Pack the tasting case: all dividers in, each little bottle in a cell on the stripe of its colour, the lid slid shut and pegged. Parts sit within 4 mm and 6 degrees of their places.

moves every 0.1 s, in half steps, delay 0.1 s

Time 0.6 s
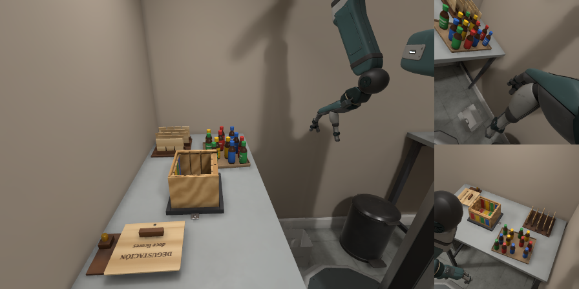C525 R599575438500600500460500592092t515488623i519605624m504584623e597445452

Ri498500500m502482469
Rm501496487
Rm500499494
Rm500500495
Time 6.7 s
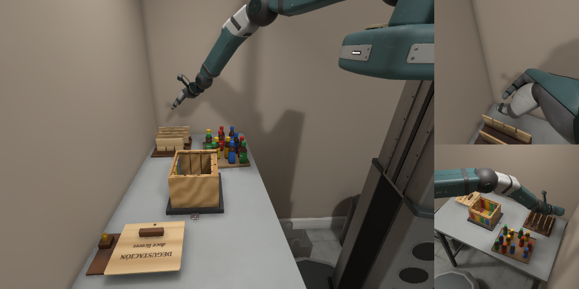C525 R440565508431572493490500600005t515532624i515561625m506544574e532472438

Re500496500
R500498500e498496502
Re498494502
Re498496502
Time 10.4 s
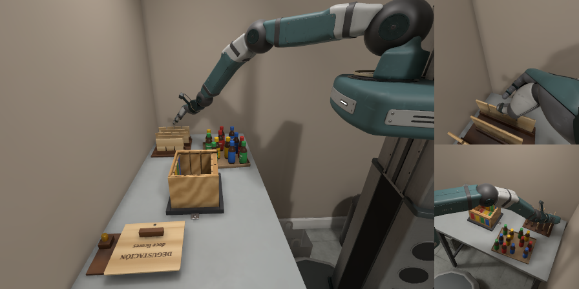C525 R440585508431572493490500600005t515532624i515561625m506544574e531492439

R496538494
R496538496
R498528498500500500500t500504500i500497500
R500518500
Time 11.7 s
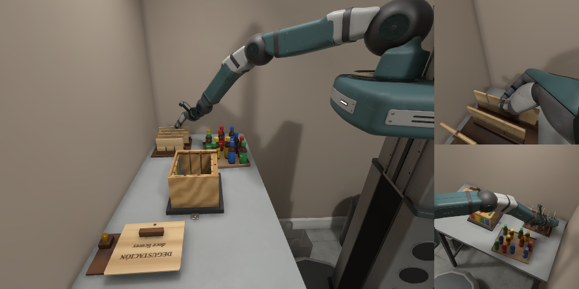C525 R440594507431572493490500599000t515538624i516554626m506544573e532501438

hold
hold
R500496500
R500480500
R500458500
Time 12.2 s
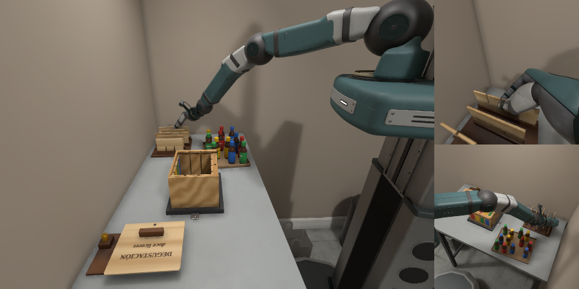C525 R440593507431572493490500599000t515538624i516554626m506544571e532501438

R500438500
R500424498
R501406486
R504394470500496500500
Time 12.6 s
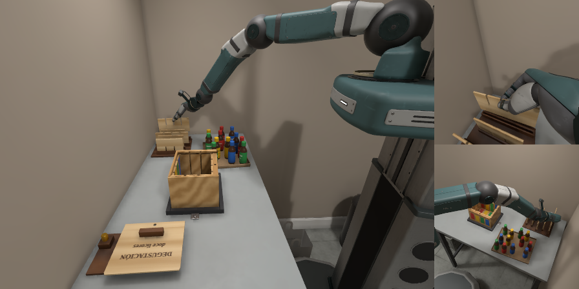C525 R440580507431572493490500599000t515538624i516554626m506544571e531489438

R508408436500494500500
R512432407500490498500
R515452389498488498500
R515466383498488500500
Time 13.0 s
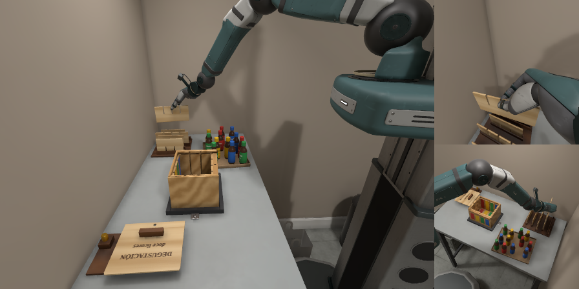C525 R442562492431572490485499599000t515538624i516554626m506544571e532465433

R515492379500486500500
R513520379500484498500
R513550387498486498500
R510572398498488500500
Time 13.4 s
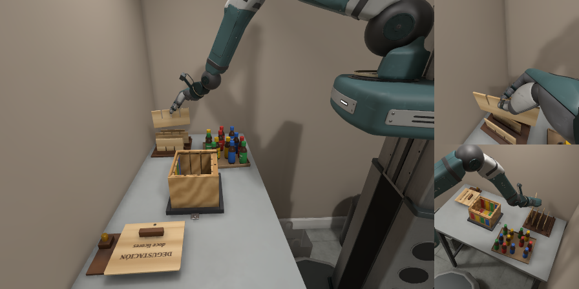C525 R446562468433572483475499597000t515538624i516554626m506544571e532453424

R510586406500488500500
R510588410500486500500
R511588413500488500500
R511582421500488500500
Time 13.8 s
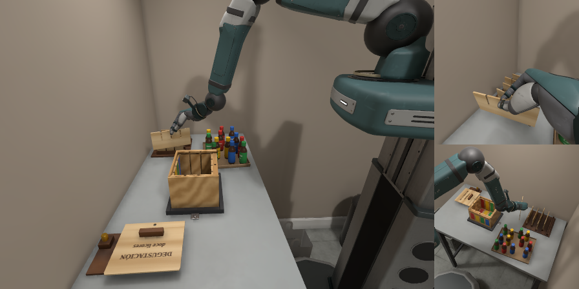C525 R449580449435572477466500594000t515538624i516554626m506544571e525461420

R508566442500492500500
R504546466500494500500
R503528484
R500512492
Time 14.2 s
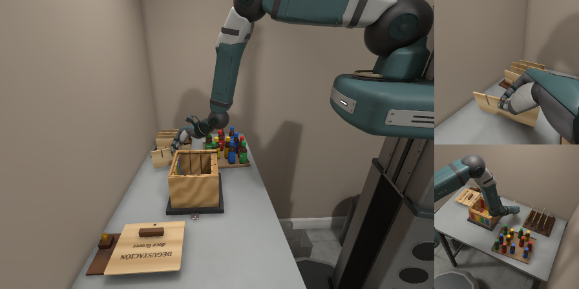C525 R451592438436572473461500592000t515538624i516554626m506544571e520471417

R500504496
hold
hold
hold
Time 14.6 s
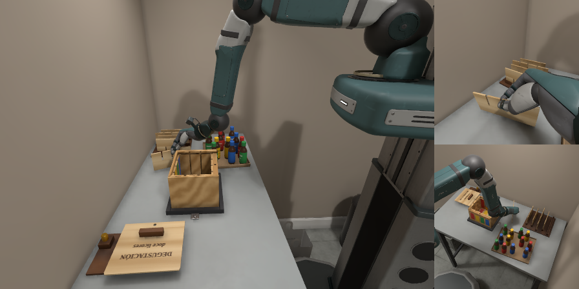C525 R451593438436572473461500592000t515538624i516554626m506544571e519473416

hold
R498508500502498494500
R498514500505492488500t502503499m500500499
R496508500511484477500
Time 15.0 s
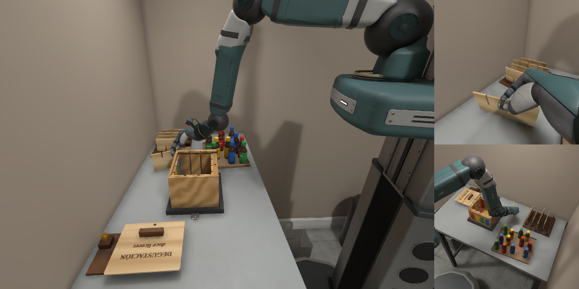C525 R451595438439574473460500591000t515538624i516554626m506544571e519473416

R492498502518474467500
R492494500524466461500
R492494500526460464500
R492496498526458466500
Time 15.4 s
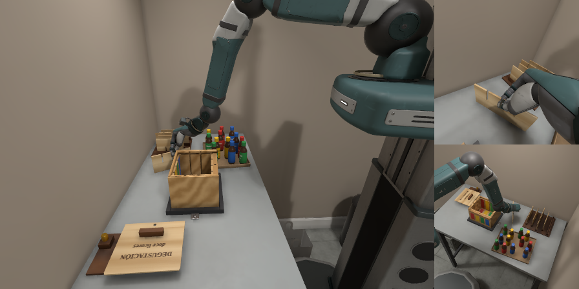C525 R450595438463590475442499581000t516538624i516554626m506544570e520469416

R492494498526456470500
R492496498528454474500
R494498496529452478500t499503499
R494498494529452482500
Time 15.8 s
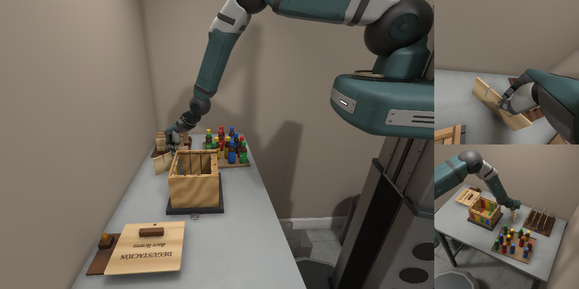C525 R450595438487598485421500562000t516538624i516554626m506544570e520467414

R496498494531452484500
R496500494531452488500
R498500492531454490500
R498500494524464493500
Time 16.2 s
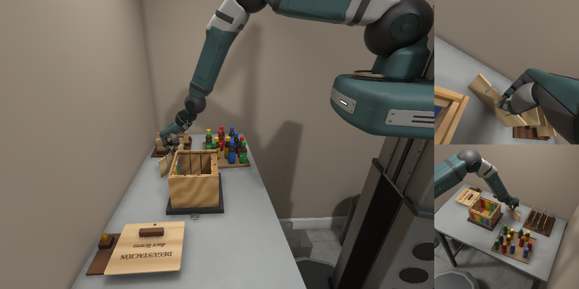C525 R449595437502600508404500526000t516538624i516554626m506544570e519467412

R500498496518474497500
R500492498510486499500
R500478498
R500456500
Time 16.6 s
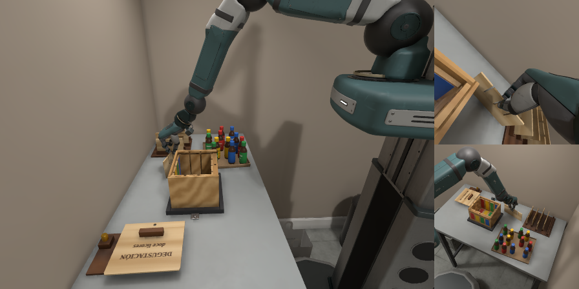C525 R449594437502598520401500511000t516538624i516554626m506544570e519466411

R500436500
R502412498
R502394494
R509390485498500500500
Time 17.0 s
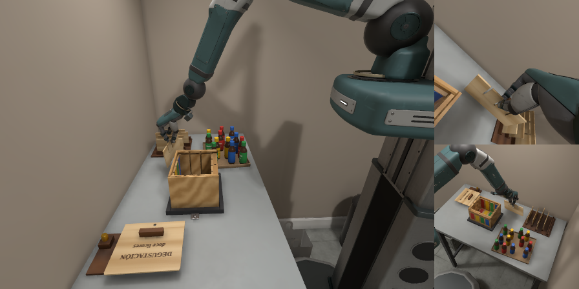C525 R449581437502598520401500510000t515538624i516554626m506544570e523456410

R518398469496500500500
R529420448496500502500
R540442428494498504500
R552470411492496503500
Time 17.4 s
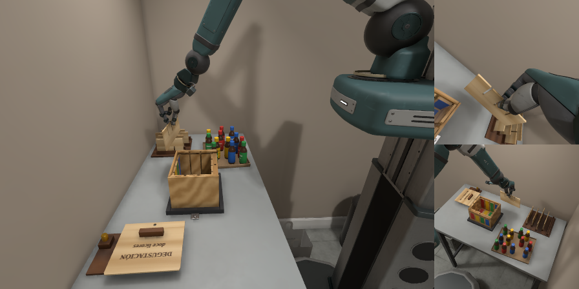C525 R453560430501598518401499510000t515538624i516554626m506544570e532438404

R556490399492496503500
R554506399492496503500
R550512407492494503500
R541514422492494503500
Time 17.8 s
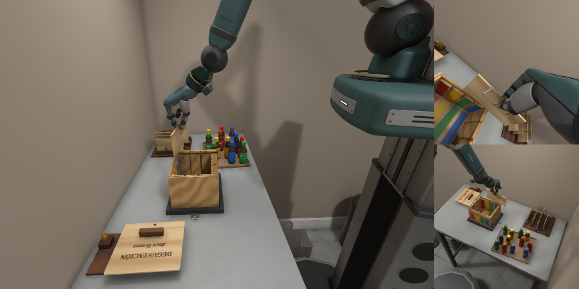C525 R465557408496599512400495507000t515538624i516554626m506544570e538429395

R532512440494496502500
R521508459
R511504477498498500500
R505502488
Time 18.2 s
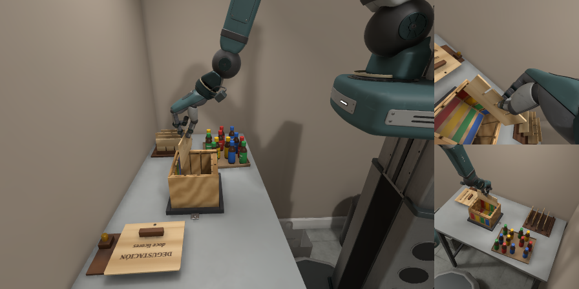C525 R472559397495599509400494504000t515538624i516554626m506544570e539428390

R500502496498500500500
R500500498
hold
hold
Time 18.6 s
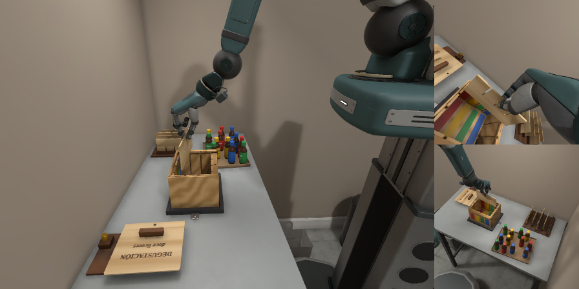C525 R472560396495600508400494504000t515538624i516554626m506544570e539428390

hold
hold
R498504498504494500500
R498508496508488498500
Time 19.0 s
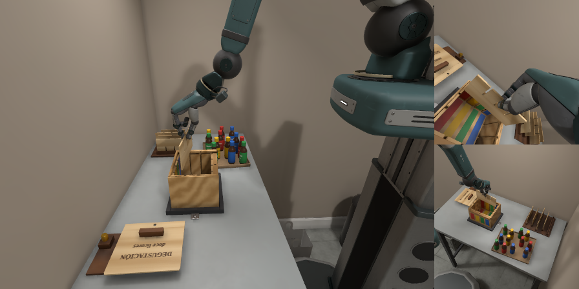C525 R472560396495600508400494504000t515538624i516554626m506544570e539428390

R498510496510486499500
R498510496508488498500
R498516496
R500520498502496500500
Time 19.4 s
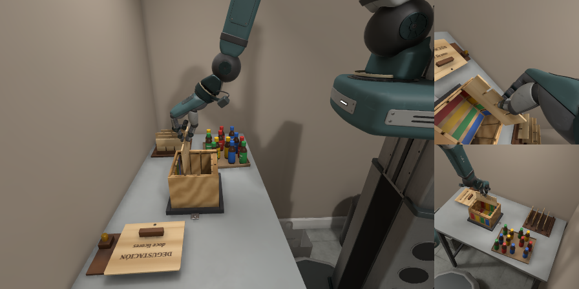C525 R471562395495599514400495495000t515538624i516554626m506544570e537429389

R500514496
R500506492
R500510494
R500520498
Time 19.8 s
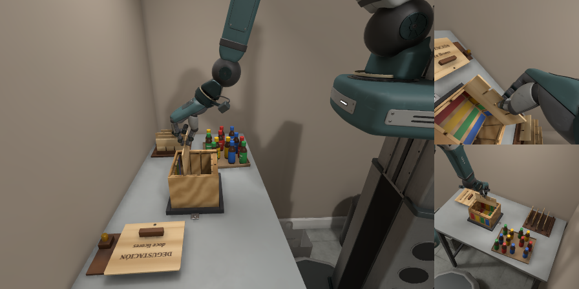C525 R471565394494599514400495493000t515538624i516554626m506544570e535431389

R500528502
R500530502
R500518502
hold
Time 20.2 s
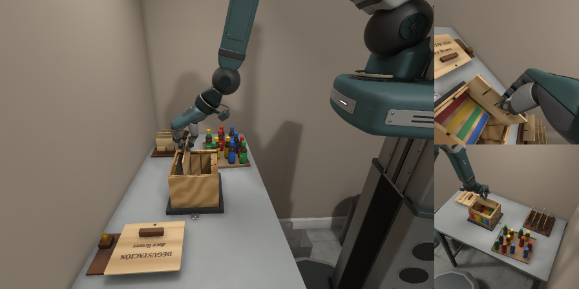C525 R471570395494599514400495493000t515538624i516554626m506544570e531435389

R500500500
hold
R500502500
R502512504
R502528508500502500500
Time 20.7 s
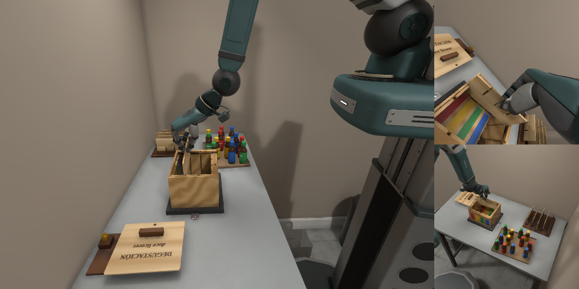C525 R471571395494599514400495493000t515538624i516554626m506544570e531436389

R502546508
R502560506
R502568502
R500566502
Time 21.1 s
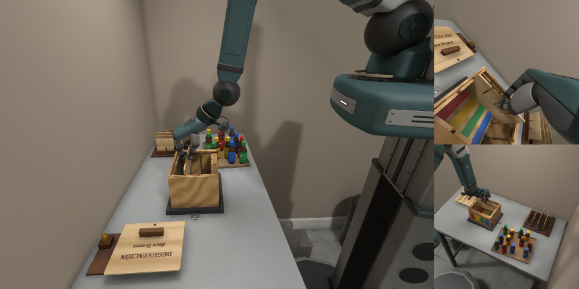C525 R472580396495599515400495494000t515538624i516554626m506544570e525443391

R500550500
R500530500
R500516500t500501500i500499500
R500510500t500499500i500501500
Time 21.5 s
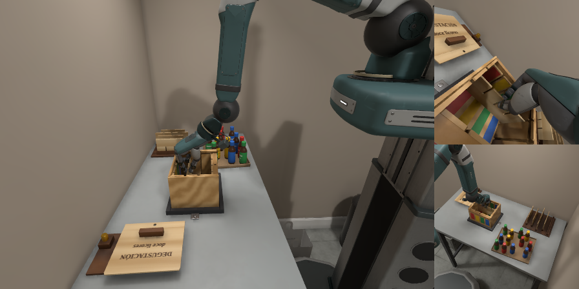C525 R472590396495599515400495494000t515538624i516554626m506544570e520453392

R500506500t500497500i500503500
Rt500495500i499505500
Rt500494500i499508500m500500502
Rt500496500i499506500
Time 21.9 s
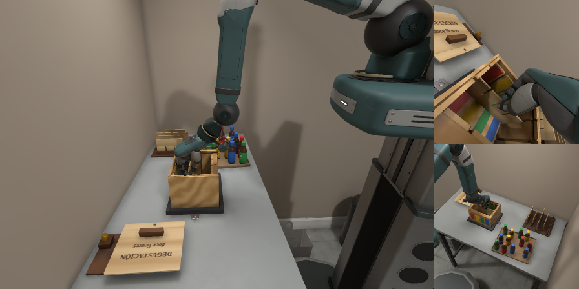C525 R472592396494599515400495494000t515536624i516556626m506544570e519454392

Rm500500502
R500494500i500501500m500500502
R500464500
R500436506498502500500
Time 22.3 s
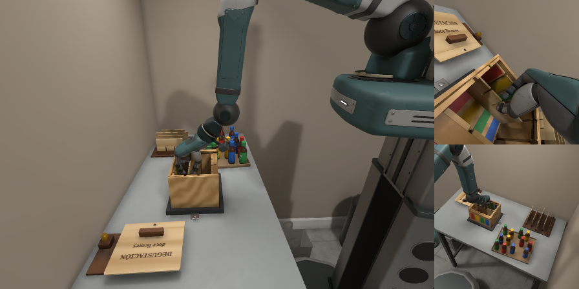C525 R472592396494599515400495494006t515532624i515562626m506544573e519454392

R492440528494514504500m500500501
R483460555488528507500
R473468580481540509500
R468464600477550513500
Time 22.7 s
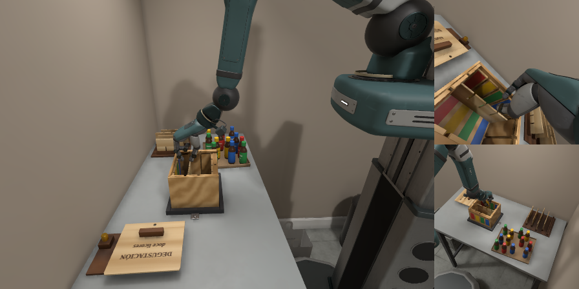C525 R470580401493599511400493505006t515532624i515562626m506544574e525445394

R467464610475554516500
R467470614475552516500
R467480618475552518500
R467488620475552520500
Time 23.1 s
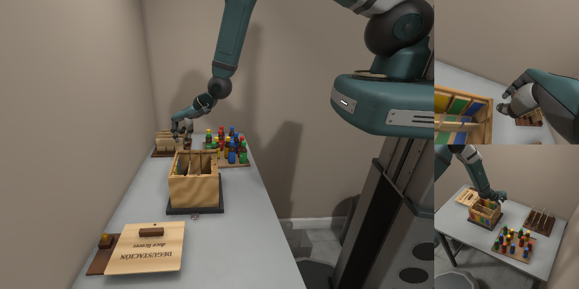C525 R462573422484599497410487543006t515532624i515562626m506544574e528444405

R469496618475550522500
R469502618477548523500
R467510618477546523500
R467518616476544525500
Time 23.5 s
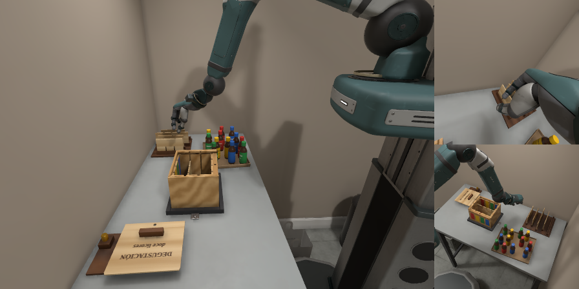C525 R454572446466593487434487574006t515532624i515562626m506544574e529449416

R469528614478542525500
R471538610478540525500
R474546605480536525500
R474548597482532525500
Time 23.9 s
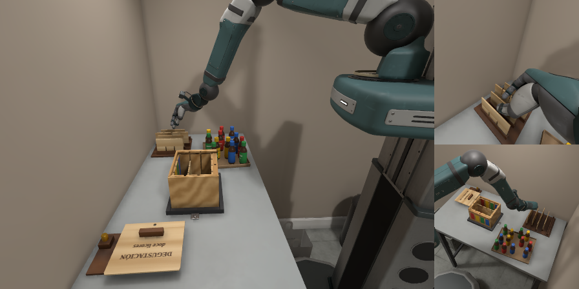C525 R446577470447583484462493592006t515532624i515562626m506544574e528463426

R481540577487526519500
R489528551491516513500
R496514528496510508500
R499506514
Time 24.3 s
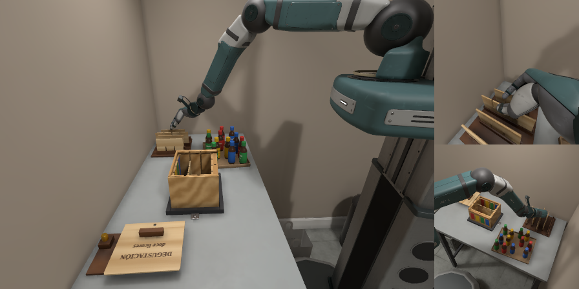C525 R441584486433573487480499598006t515532624i515562626m506544574e528479432

R500502506
hold
R500500500500500500500
hold
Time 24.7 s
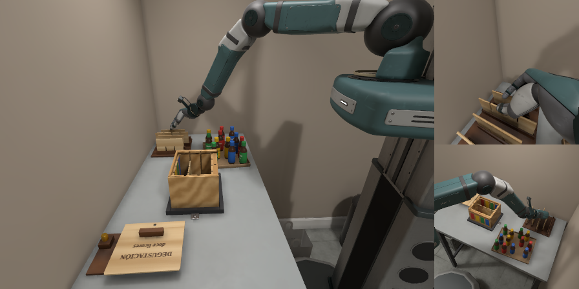C525 R441585487432572488482500598006t515532624i515562626m506544574e528481433

hold
R500520498
R500540498
R500542498
R500528500t500505500i500494500
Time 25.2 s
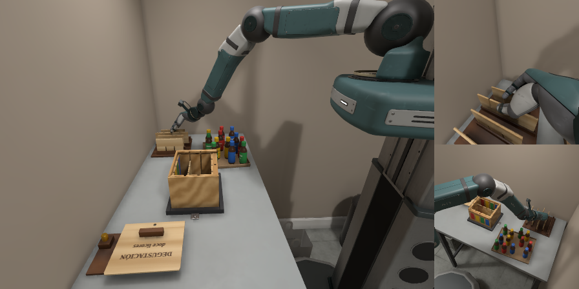C525 R441589487432572488482500598006t515532624i515562626m506544574e527484433

R502518500
R502510500t500505500i501493500
R500506500t500504500i501493500
Rt500504500i501494499
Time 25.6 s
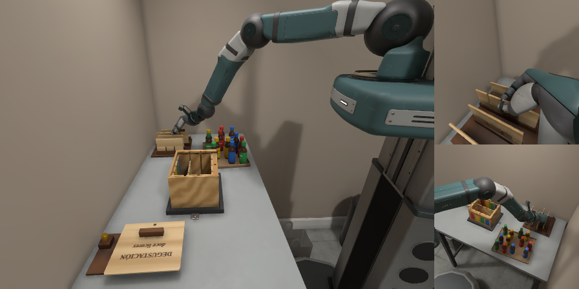C525 R441594487432572488482500598000t515537624i516556626m506544574e527488433

R500502500i500496499
Rt500503499m500500499
R500498500m500500498
R500480498t500502499m500500497
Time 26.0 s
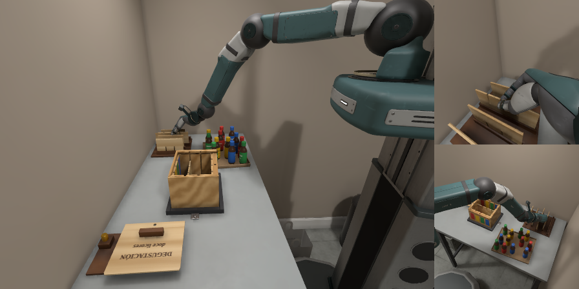C525 R441594487432572488482500598000t515537625i516553626m506544574e527489433

R500458498m500500497
R498440500
R500430500
R500410498
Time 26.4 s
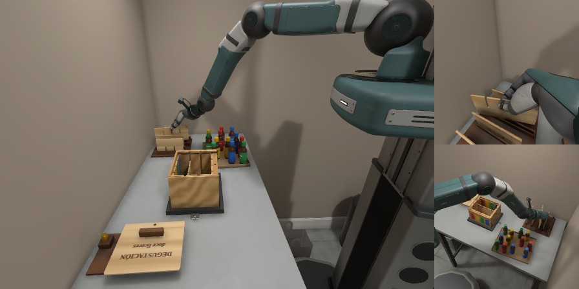C525 R441584487432572488482500598000t515537624i516553626m506544571e528482433

R501396488
R507408458500496500500
R513434427500492500500
R516470403500488500500
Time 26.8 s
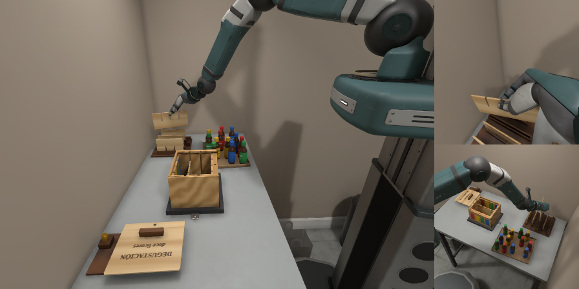C525 R442565482432572486480500598000t515537624i516553626m506544571e530463430

R519504393500486500500
R519536393500486498500
R516556399498486500500
R514572409498488500500
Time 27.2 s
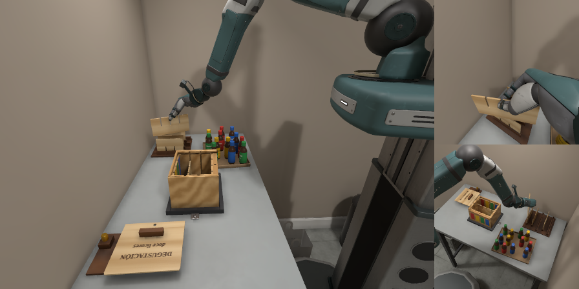C525 R446566463433572481473499596000t515537624i516553626m506544571e529455422

R513582417500488500500
R513584423500488500500
R512580431500490500500
R507562450498494500500
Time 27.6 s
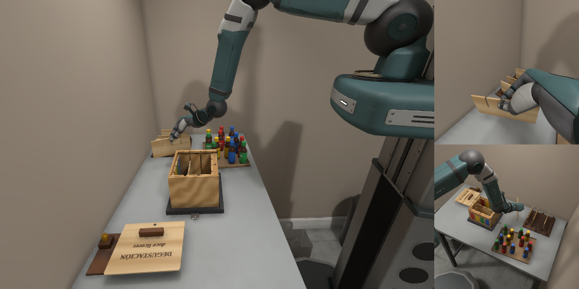C525 R450584443435572475464500593000t515537624i516553626m506544571e523464418

R504544472500496500500
R501524488500498500500
R500512494
hold
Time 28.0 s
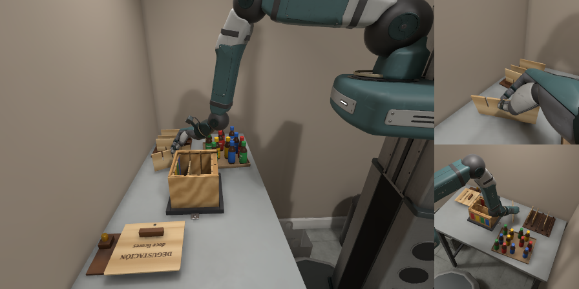C525 R450593438436572473461500592000t515537624i516553626m506544571e520472416

hold
hold
hold
hold
